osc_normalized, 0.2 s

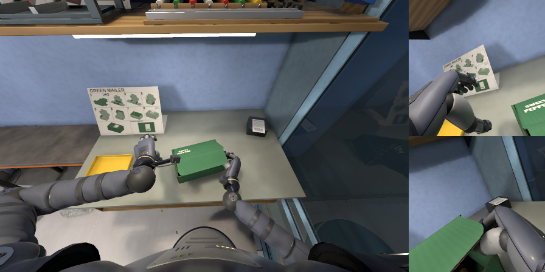R 493 -95 122, 83 45 -33, 55 -79 29, 0, tips 21 41 124, 21 54 127, 4 48 123, -12 46 120, -27 48 108. L 461 205 215, 48 3 -88, -81 -38 -45, 75, tips 15 -2 124, 21 -91 126, 4 -92 125, -13 -93 121, -27 -91 108. Base. Head 0 50. Camera 127 0 704, 64 0 -77, 0 -100 0

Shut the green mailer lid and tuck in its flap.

[0.000, 0.000, 0.000, 0.000, 0.000, 0.000, 1.00, 0.000, 0.000, 0.000, 0.000, 0.000, 0.000, 0.000, 0.000, 0.000, 0.000, 0.000, 0.000, 0.000, 0.000, 0.000, 0.035, -0.181, 0.159, -0.028, 0.106, -0.145, -0.52, 0.000, -0.012, 0.000, 0.000, 0.000, 0.000, 0.000, 0.008, 0.000, 0.000, 0.017, 0.000, -0.002, 0.015, 0.004, 0.000, 0.000, 0.000, 0.000, 0.000]
